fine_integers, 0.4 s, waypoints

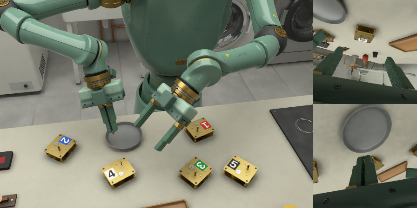R 483 -319 863, 48 11 -87, 19 96 23, 4. L 572 -236 906, 25 -72 -64, 95 32 1, 84. Camera 1077 -355 1478, -71 19 -67, 26 97 0
48342,-31862,86323,3250,26220,2396,353,57180,-23570,90555,13715,19113,-6283,8366

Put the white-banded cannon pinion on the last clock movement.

50304,-32753,88708,8317,25717,6597,0,57168,-23572,90562,13717,19115,-6283,8366
